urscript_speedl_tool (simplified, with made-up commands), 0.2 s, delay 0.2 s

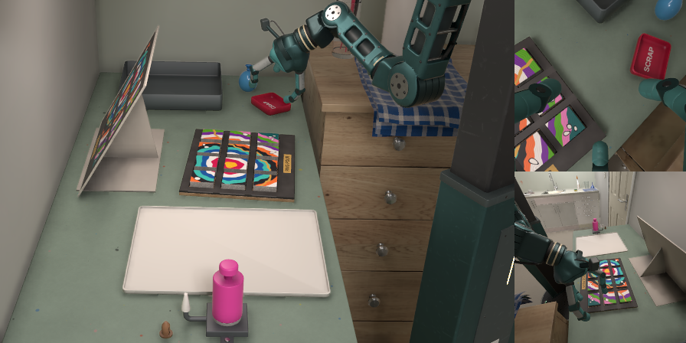R 70 703 1667, -30 84 44, 91 12 40, 86, tips 0 -52 152, 44 26 152, -45 26 152. Base. Camera 850, 2 50 87, 100 -5 0

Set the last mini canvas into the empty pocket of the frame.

speedl(in_tool([0.004, 0.000, -0.003, 0.02, -0.03, 0.02]), a=5)
rq_move(105)
set_thumb([0.000, 0.000, 0.000])
set_index([0.000, 0.000, 0.000])
set_middle([0.000, 0.000, 0.000])
set_base([0.000, 0.000, 0.00])
